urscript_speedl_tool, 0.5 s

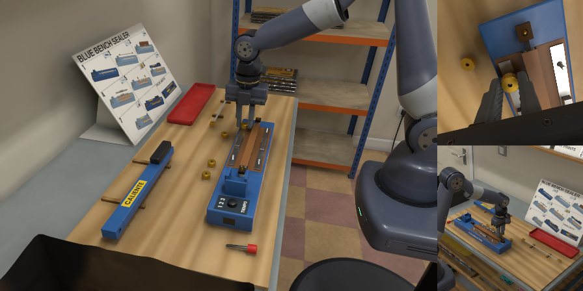R 84 461 838, 0 100 0, 96 0 -27, 22. Base. Camera 1408, 1 54 84, 100 -2 0

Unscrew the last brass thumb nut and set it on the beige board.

speedl(in_tool([-0.001, 0.001, 0.001, 0.00, 0.00, -2.13]), a=5)
rq_move(228)
set_base([0.000, 0.000, 0.000])
